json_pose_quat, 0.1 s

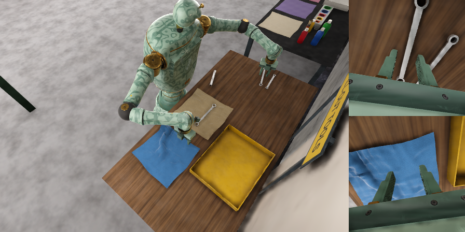R 448 -399 105, 0 1 -100, 100 0 0, 48. L 549 417 35, 0 -1 -100, 96 29 -1, 38. Base. Camera 760 -791 1106, -38 40 -83, 77 64 -5
{"right": {"position": [0.448, -0.399, 0.105], "rotation": [0.001, -0.707, -0.708, -0.003], "gripper": 0.048}, "left": {"position": [0.549, 0.417, 0.035], "rotation": [0.002, 0.597, 0.802, -0.006], "gripper": 0.038}, "base": [0.000, 0.000, 0.000]}

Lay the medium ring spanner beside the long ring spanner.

{"left": {"position": [0.549, 0.420, 0.016], "rotation": [0.003, 0.596, 0.803, -0.006]}}
